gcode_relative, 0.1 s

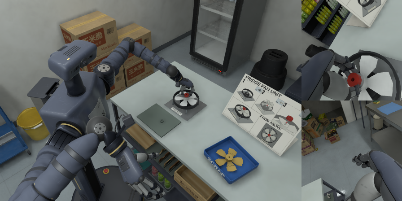R 469 -303 1320, 67 35 -66, 33 -93 -16, 96, tips 15 -12 123, 21 106 124, 4 106 125, -13 107 122, -28 104 102. L 480 520 904, -1 0 -100, -93 -36 1, 23, tips 16 -28 124, 24 -65 126, 5 -65 125, -10 -40 58, -21 -40 53. Base. Camera 551 -647 1961, -19 70 -69, 97 23 -4

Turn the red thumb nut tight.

T2 G91 G1 X1.1 Y0.5 Z0.0 A-0.2 B0.1 C-2.6 S8.0
